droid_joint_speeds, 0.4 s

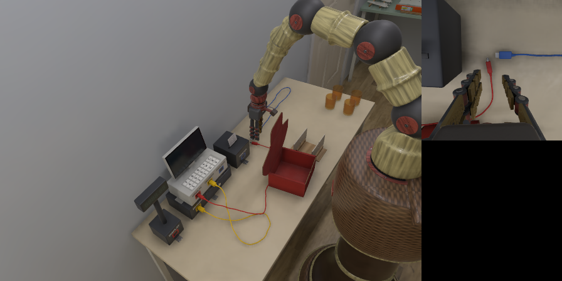R joints 32 44 30 80 3 23 -20, 555 -328 902, 5 -1 -100, -26 -97 0, 40. Torso joints 426. Base. Camera 304 758 1954, 31 -65 -69, -94 -30 -13

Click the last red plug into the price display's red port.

[0.00, 0.02, 0.00, -0.02, 0.00, -0.01, 0.00, 0.69, 0.000, 0.000, 0.000, 0.000]
